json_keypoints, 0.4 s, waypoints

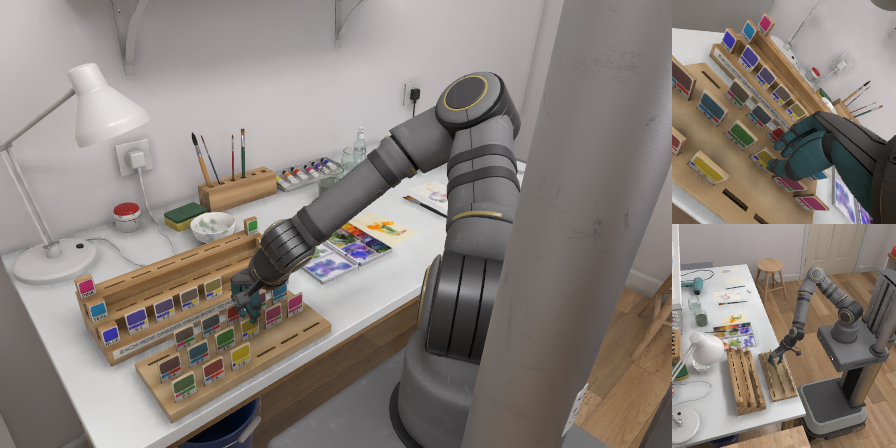R 462 27 73, 0 0 -100, 100 -1 0, 13, tips 13 26 104, 18 52 105, 3 52 105. Base. Camera -129 366 634, 64 -59 -49, -67 -75 2
{"arm": {"points": [462.0, 27.1, 193.1, 445.4, 27.3, 73.1, 478.6, 27.0, 73.1], "thumb": [13.0, 26.4, 104.4], "index": [17.7, 52.3, 105.4], "middle": [3.1, 52.2, 105.2]}, "base": [0.0, 0.0, 0.000]}

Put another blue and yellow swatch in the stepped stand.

{"arm": {"points": [462.8, 27.3, 178.5, 452.5, 27.4, 58.6, 472.5, 27.2, 58.5], "thumb": [13.0, 32.7, 104.4], "index": [17.7, 43.6, 105.5], "middle": [3.1, 44.4, 105.3]}, "base": [0.2, 0.0, -0.001]}
